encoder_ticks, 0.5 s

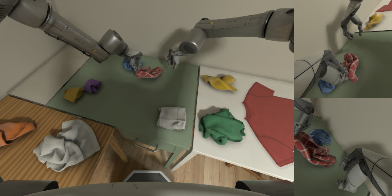R joints 89 51 -101 79 -103 36 -135, 736 -152 899, 0 0 -100, 97 26 0, 35, tips 14 25 134, 25 76 136, 6 77 135, -11 78 132. L joints 106 40 -137 93 18 -4 108, 708 62 902, 0 0 -100, -75 66 0, 0, tips 17 -44 135, 26 -54 136, 5 -51 135, -11 -51 132. Torso joints 704. Base. Head 0 53. Camera 131 -1 1393, 59 0 -81, 0 -100 0
3062,2623,904,2948,871,2461,512,35,14,25,134,25,76,136,6,77,135,-11,78,132,3250,2498,493,3106,2254,2003,3279,0,17,-44,135,26,-54,136,5,-51,135,-11,-51,132,704,0,0,2048,2048,2655

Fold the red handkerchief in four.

3062,2623,904,2947,871,2460,512,35,15,25,134,25,76,136,6,76,135,-11,78,132,3331,2563,461,3160,2225,2113,3223,0,23,-85,113,18,-30,123,5,-39,128,-11,-51,132,704,0,0,2048,2049,2655
